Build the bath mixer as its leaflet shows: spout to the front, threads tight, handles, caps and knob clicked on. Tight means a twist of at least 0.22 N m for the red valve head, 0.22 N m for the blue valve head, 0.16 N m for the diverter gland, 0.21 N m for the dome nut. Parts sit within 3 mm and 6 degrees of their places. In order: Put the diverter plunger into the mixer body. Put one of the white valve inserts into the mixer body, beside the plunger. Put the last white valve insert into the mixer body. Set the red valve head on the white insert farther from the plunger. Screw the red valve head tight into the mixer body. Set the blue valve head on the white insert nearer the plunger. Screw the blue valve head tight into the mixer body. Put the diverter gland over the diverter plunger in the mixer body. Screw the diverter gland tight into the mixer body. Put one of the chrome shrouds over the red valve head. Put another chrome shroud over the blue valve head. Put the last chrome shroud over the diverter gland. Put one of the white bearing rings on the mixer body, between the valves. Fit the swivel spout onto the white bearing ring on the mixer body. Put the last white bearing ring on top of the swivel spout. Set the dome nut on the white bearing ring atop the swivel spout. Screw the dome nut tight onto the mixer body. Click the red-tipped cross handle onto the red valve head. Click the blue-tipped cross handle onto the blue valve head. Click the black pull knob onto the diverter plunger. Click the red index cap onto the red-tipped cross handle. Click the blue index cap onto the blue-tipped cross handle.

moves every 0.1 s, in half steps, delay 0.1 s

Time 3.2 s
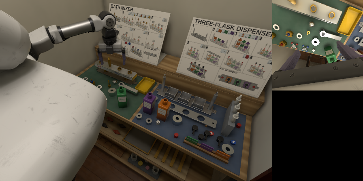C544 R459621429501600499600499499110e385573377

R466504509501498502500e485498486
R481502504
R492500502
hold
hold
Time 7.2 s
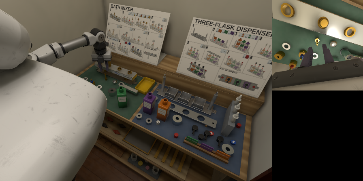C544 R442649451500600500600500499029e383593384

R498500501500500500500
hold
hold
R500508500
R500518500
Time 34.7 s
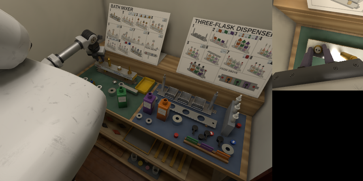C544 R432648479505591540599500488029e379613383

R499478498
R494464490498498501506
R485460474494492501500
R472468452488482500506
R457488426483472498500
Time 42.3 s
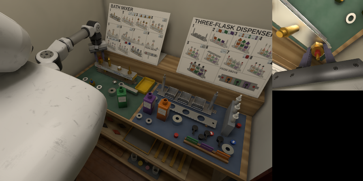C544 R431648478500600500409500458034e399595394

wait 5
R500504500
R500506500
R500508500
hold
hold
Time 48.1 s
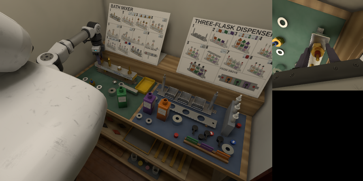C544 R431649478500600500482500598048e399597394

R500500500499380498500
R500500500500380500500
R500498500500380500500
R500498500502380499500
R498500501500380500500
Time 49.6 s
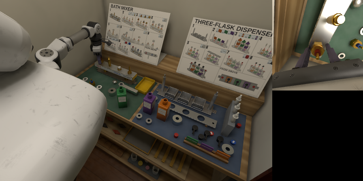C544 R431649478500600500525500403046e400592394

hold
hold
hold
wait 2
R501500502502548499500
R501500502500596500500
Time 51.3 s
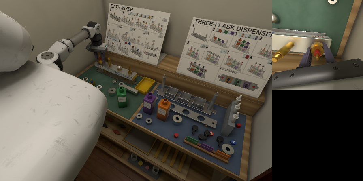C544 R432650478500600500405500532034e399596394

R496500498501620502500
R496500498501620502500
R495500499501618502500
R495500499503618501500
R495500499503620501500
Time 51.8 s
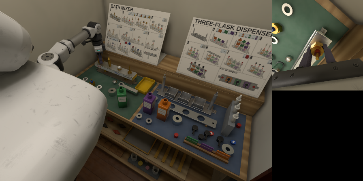C544 R432650478500600499495501600034e399598395

R496500500503620501500
R494500501503618501500
R494500501503618501500
R495500503503618501500
R495500503503620501500
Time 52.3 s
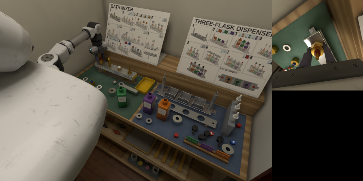C544 R432650477500600499586501551034e399599395

R495500503503620501500
R498500504503610501514
R498500504502570499500
R498500504502528499500
hold
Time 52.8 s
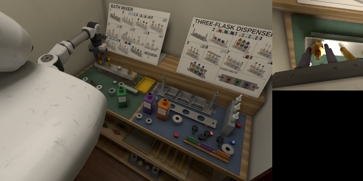C544 R431650478500600499598500478048e399600395

hold
hold
R500500500500450500500
R500500500500402500500
R500500500500382500500
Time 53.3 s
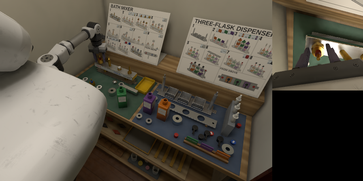C544 R431650478500600500600500501048e398600394

R500500500500382500500
R500500500500380500500
R500498500499380498500
R500498500501380497500
R500500500500380500500
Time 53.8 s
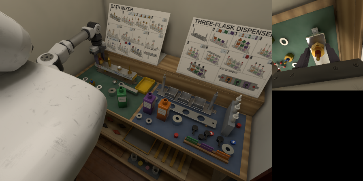C544 R431650478500600499545500589048e399599394

R500502500500380500500
R502500499500382500500
R500500500499382498500
R500500500499380498500
R500500500500380500500
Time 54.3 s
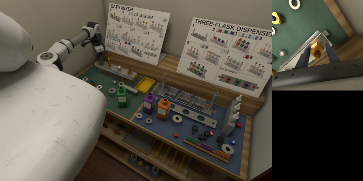C544 R431650478500600499433501574048e399597394

R500500500500380500500
R500498500502380499500e498498501
R498500501500382500500
R500500500500382500500
R500500500500380500500
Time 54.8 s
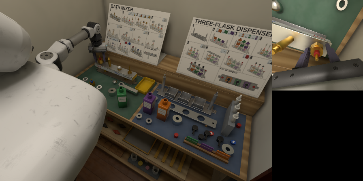C544 R431650478500600500403500476048e399596394

R500500500499380498500
R500500500499380498500
R500500500500380500500
R500500500500382500500
R500500500500382500500
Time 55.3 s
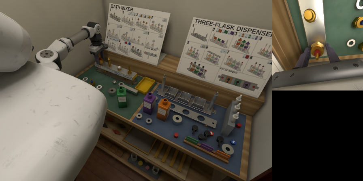C544 R431650478500600500467500406048e399594394

R500500500500388500475
R500500500500428500500
hold
R500500500500496500500
hold
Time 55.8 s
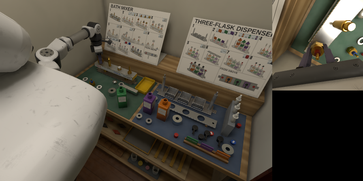C544 R431650478500600500530500405034e400592393

hold
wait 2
R500500500500548500500
R500500500500598500500
R500500500500618500500
R500500500500618500500
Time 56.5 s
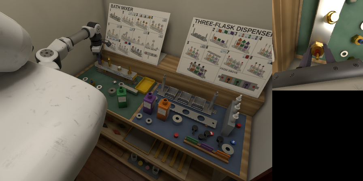C544 R431650478500600500475500403034e399593394

R500500500500620500500
R500500500501620502500
R499500498501620502500
R499500498501620502500
R499500498503620501500
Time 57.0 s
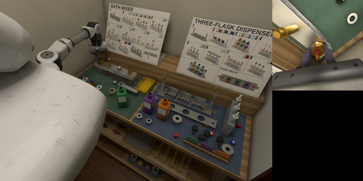C544 R432650478500600500403500477034e399596394

R499500498503620501500
R496500498501620502500
R496500498501618502500
R496500498501618502500
R496500498501620502500
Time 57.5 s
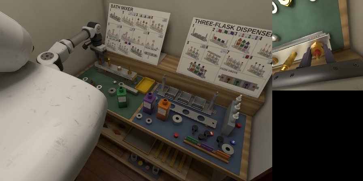C544 R432650478500600500435501576034e399597394

R496500498501620502500
R495500499501620502500
R496500500503618501500
R496500500503618501500
R496500500503620501500
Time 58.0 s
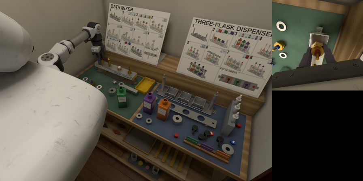C544 R432650478500600499527501596034e399599395

R496500500503620501500
R497500502503618501500
R497500502503618501500
R497500502503620501500
R497500502502612499514
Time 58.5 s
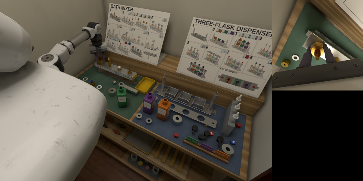C544 R432650477500600499598501521034e399600395

R497500502502572499500
hold
R499500503502504499500
hold
hold
hold
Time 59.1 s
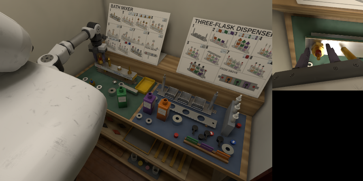C544 R431650478500600500598500478048e399600395

R500500500500452500500
R500500500500402500500
R500500500500382500500
R500500500499382498500
R500500500499380498500
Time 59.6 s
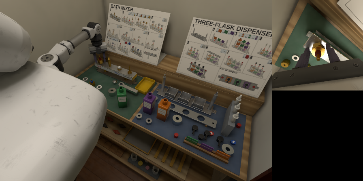C544 R431650478500600500585500552048e399599395

R500500500500380500500
R500498500500380500500
R500500500502380499500
R500500500500380500500
R499500498499382498500
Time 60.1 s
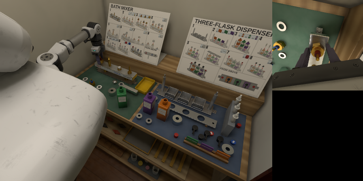C544 R431650478500600500492500600048e399598394

R502500499499382498500
R500500500500380500500
R500500500500380500500e501498502
R500500500500380500500
R500500500500380500500
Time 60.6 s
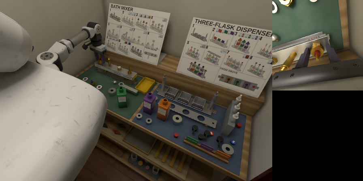C544 R431650478500600500413500549048e399597394

R500500500502382499500
R500500500502382499500
R500500500499380498500
R500500500499380498500
R500500500500380500500
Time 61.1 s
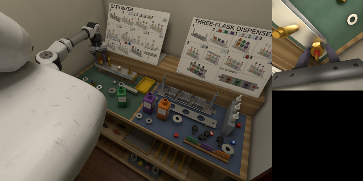C544 R431650478500600500423500437048e399595394

R500500500500380500500
R500500500499380498500
R500500500499382498500
R500500500500390500475
R500500500500428500500
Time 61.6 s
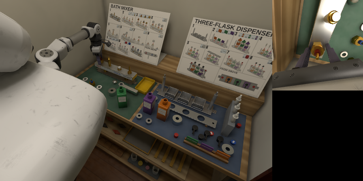C544 R431650478500600500518500402048e399592393

hold
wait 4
R500500500500500500500
hold
hold
R500500500500550500500
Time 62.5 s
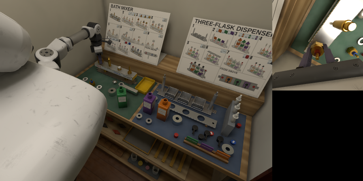C544 R431650478500600500530500405034e399592393

R501500502500600500500
R500500500501622502500
R500500500501622502500
R500500500501622502500
R500500500501622502500
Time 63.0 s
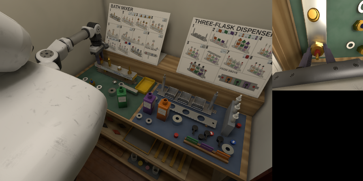C544 R431650478500600500444500417034e399594394

R499500498501622502500
R499500498503624501500
R499500498503624501500
R499500498503622501500
R498500497501622502500
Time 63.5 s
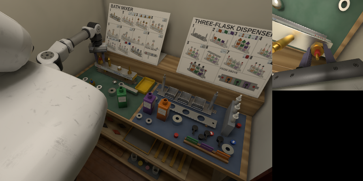C544 R432650478500600500401500515034e399597394

R496500498501622502500
R496500498501622502500
R496500498501622502500
R496500498503624501500
R495500499503624501500
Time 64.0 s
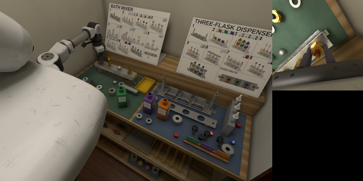C544 R432650478500600499470501595034e399598394

R496500500503622501500
R496500500503622501500
R496500500503622501500
R496500500503618501500
R495500503503600501500
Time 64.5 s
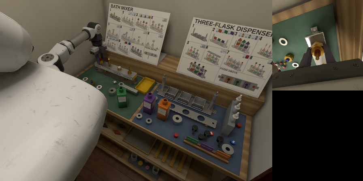C544 R432650477500600499573501569034e399599395

R495500503503578501500
R497500502503554501500
R497500502503536501500
R497500502502522499500
R498500504502514499500
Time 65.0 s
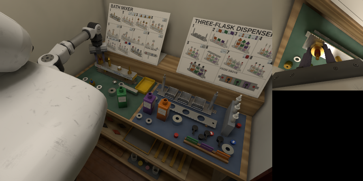C544 R432650477500600499598501520034e399600395

hold
hold
R500500500500500500500
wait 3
R498500501500500500513
hold
hold
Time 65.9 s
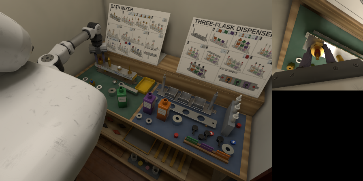C544 R432650477500600499599500516034e399600395

hold
hold
hold
hold
R500488500502502499500
R499470503
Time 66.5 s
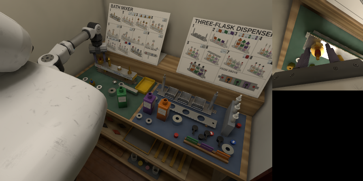C544 R432650478500600499599500516047e399599395

R498442501
R500422500501500502503
R496426489501496502500
R493444472500494500505
R485478444499488498500
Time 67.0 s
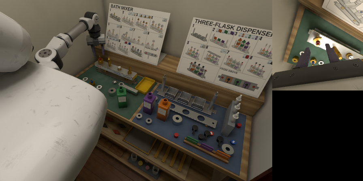C544 R431633475500600500598500518052e398591393

R480508419499484498500
R473538398500478500500
R469556388498476501500
R471566392497478499500
R476566403498480497500
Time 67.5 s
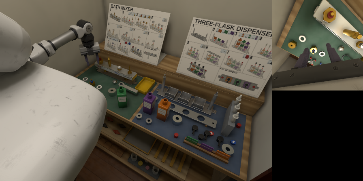C544 R424642450499600501594501535052e374594376

R483552427499484498500
R489534453497490499500
R496518477
R499508491
hold
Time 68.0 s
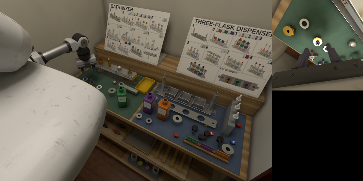C544 R421650439500600500590500543052e367597367

hold
R500512500500502500500
R500524500500504500500
R500542500500508500500
R500556500502508499500
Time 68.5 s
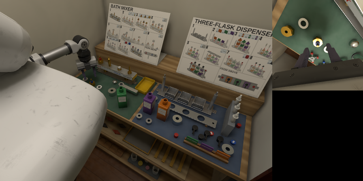C544 R421654439500600500591500541052e367599368

R500562500502506499500
R500558500
R500540500
R500524500
hold
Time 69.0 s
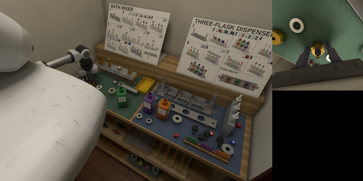C544 R421668439500600500593500537052e366606368

hold
hold
R500500500500500500471
hold
hold
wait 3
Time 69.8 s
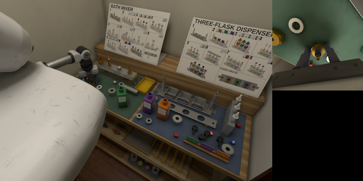C544 R421668439500600500593500537034e366606368

hold
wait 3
R500486500
R503466501500498500500
R509436504500484500500
R518412508498468501500
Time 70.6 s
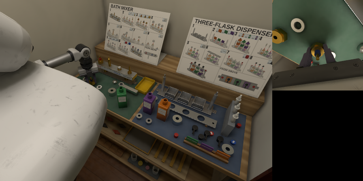C544 R422661439500600500591500542034e366603368

R530400512498446501500
R542402517500426500500
R550424522500412500500
R554450524500404500500
R555476523499402498500
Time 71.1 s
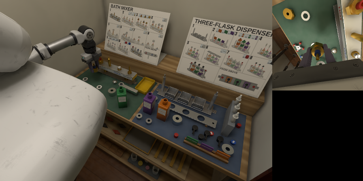C544 R432640443500600500552500585034e373591373

R555492523500400500500
R555498523500400500500
R557500522502400499500
R554500521502402499500
R554500521500402500500
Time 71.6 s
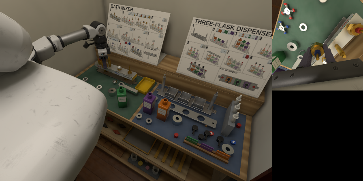C544 R447639449500600500465500594034e385584382

R555498523500400500500
R555498523500400500500e545502529
R553498523502404499500e542514531
R550502522502412499500e540508525
R538508517500428500500
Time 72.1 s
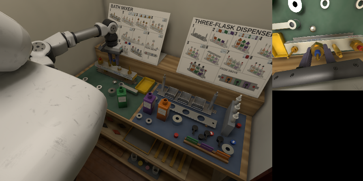C544 R462639456500600500403500525034e400583391

R528514512500448500500
R515522505500470500500
R506524503
R501516502
hold
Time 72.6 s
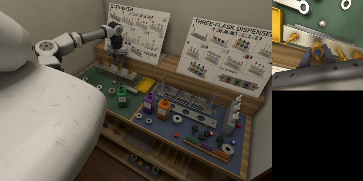C544 R466643458500600500400500499034e404584393

R499500498
hold
hold
R500504500
R499508498
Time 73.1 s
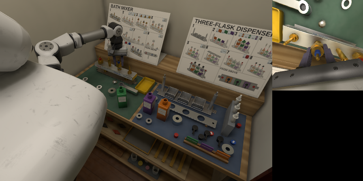C544 R466644457500600500400500500034e403584393

R499510498
R500510500502498499500
R500512500
R500512500500500500500
R500510500
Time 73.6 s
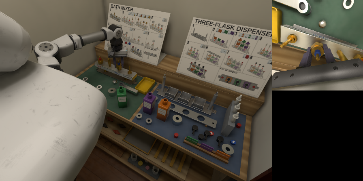C544 R466647457500600500400500499034e402585393

R500510500
R500510500
R500510500
hold
R501500502500500500500
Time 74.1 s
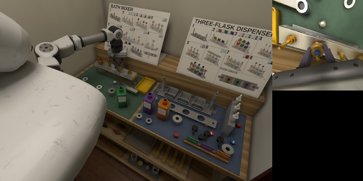C544 R466648457500600501400500499034e402586393

R500500500
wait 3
R500500500
hold
R500502500498500501500
R500506500
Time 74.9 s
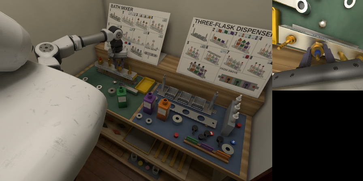C544 R466648457500600501400500499034e402586393

R500506500
hold
R499502498
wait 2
R499500498
R502498499
R502496499
hold
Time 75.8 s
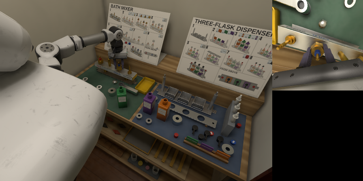C544 R466649457500600500400500499034e403586393

hold
R502498499
R502500499
R502504499
R502508499
R502510499
hold
R500500500
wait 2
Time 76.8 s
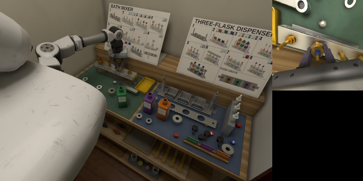C544 R466649457500600500400500499034e403586393

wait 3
R502504499
R502506499
R502508499
hold
hold
R503502498
R503498498
hold
